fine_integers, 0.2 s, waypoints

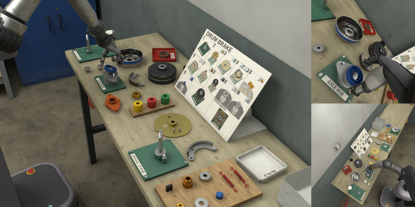R 488 -142 102, -23 4 -97, 96 -16 -23, 70, tips 13 -2 104, 20 80 105, 5 81 105, -8 34 55. Base. Camera -152 -1407 898, 47 66 -59, 82 -58 0
48772,-14207,10180,-22548,-19069,2286,6981,1252,-201,10442,2028,8026,10507,533,8055,10515,-837,3376,5517,0,0,0

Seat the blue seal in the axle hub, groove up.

49295,-14285,9510,-21712,-18367,3384,7005,1258,-210,10441,2024,8046,10504,527,8075,10515,-840,3435,5530,-5,-10,-1
